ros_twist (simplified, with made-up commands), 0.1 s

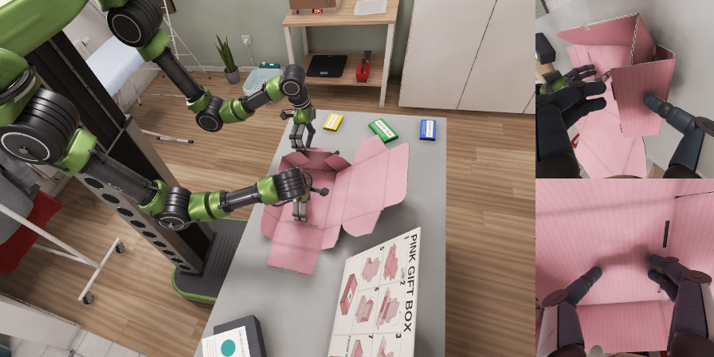R 548 -39 899, 0 0 -100, -9 -100 0, 64, tips 0 -41 146, 12 40 147, -12 40 147. L 530 140 986, 3 -62 -79, 26 76 -59, 45, tips 0 32 129, 12 -31 131, -12 -31 131. Base. Camera 709 -564 1769, -28 57 -78, 96 21 -19

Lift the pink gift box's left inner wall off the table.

right_twist: {linear: {x: 0.000, y: 0.000, z: 0.000}, angular: {x: 0.00, y: 0.00, z: 0.00}}
right_gripper: {position: 0.067}
right_thumb: {thumb_x: 0.000, thumb_y: 0.000, thumb_z: 0.000}
right_index: {index_x: 0.000, index_y: 0.000, index_z: 0.000}
right_middle: {middle_x: 0.000, middle_y: 0.000, middle_z: 0.000}
left_twist: {linear: {x: -0.009, y: -0.090, z: -0.003}, angular: {x: 0.13, y: -0.04, z: -0.08}}
left_gripper: {position: 0.044}
left_thumb: {thumb_x: 0.000, thumb_y: 0.000, thumb_z: 0.000}
left_index: {index_x: 0.000, index_y: 0.000, index_z: 0.000}
left_middle: {middle_x: 0.000, middle_y: 0.000, middle_z: 0.000}
cmd_vel: {linear: {x: 0.000, y: 0.000}, angular: {z: 0.00}}
